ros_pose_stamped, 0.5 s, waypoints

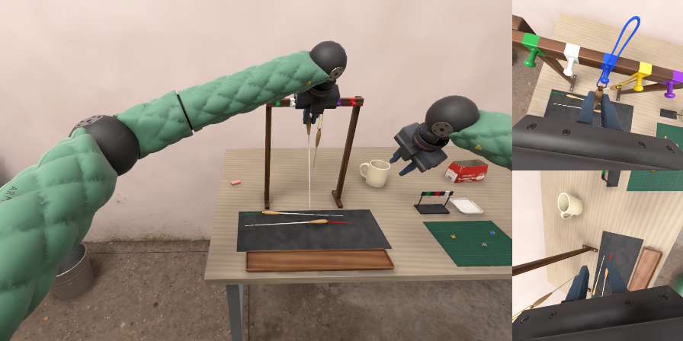R 707 -491 286, 50 -5 -86, -84 -29 -47, 32. L 866 -274 371, 50 -6 -86, -11 -99 0, 13. Camera 153 -20 665, 83 -11 -54, -13 -99 0
right_pose: {position: {x: 0.7073, y: -0.4909, z: 0.2864}, orientation: {x: -0.771, y: 0.581, z: -0.223, w: 0.136}}
right_gripper: {position: 0.0324}
left_pose: {position: {x: 0.8658, y: -0.2745, z: 0.3713}, orientation: {x: 0.964, y: -0.053, z: 0.261, w: 0.015}}
left_gripper: {position: 0.0133}

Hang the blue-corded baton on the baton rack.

right_pose: {position: {x: 0.7074, y: -0.4912, z: 0.2858}, orientation: {x: -0.770, y: 0.582, z: -0.223, w: 0.136}}
left_pose: {position: {x: 0.8788, y: -0.2758, z: 0.3393}, orientation: {x: 0.931, y: -0.051, z: 0.361, w: 0.020}}
left_gripper: {position: 0.0000}
